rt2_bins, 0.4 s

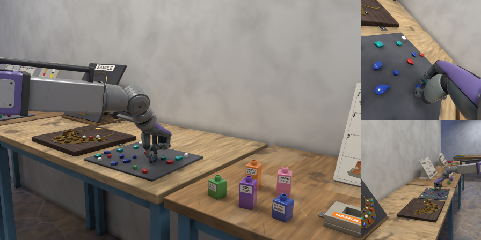R 721 -265 23, 0 0 -100, 100 6 0, 0, tips 15 38 122, 16 63 122, 7 35 82, -8 31 75, -17 32 67. Base. Camera -114 -868 363, 84 51 -21, 52 -86 0

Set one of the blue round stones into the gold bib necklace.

0 128 129 143 128 128 128 255 128 128 128 128 128 128 128 128 128 128 128 128 128 128 128 128 128 128
